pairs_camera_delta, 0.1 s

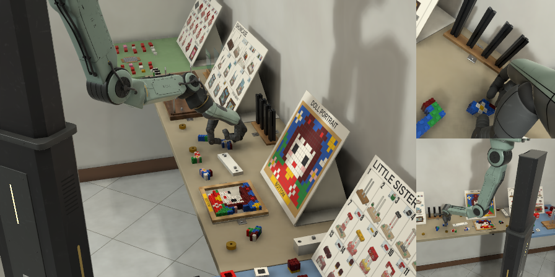R 63 18 2131, 6 90 43, 99 -12 10, 19, tips 22 29 129, 23 84 130, 8 52 90, -13 49 79. Base. Camera 940, -5 -90 -43

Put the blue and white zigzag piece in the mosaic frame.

grip=-7 thumb thumb_x=+0 thumb_y=+4 thumb_z=+0 index index_x=+0 index_y=-5 index_z=+0 middle middle_x=-1 middle_y=+0 middle_z=+0 ring ring_x=+0 ring_y=-1 ring_z=-1 | base forward=+0 left=+0 turn_left=+0.0
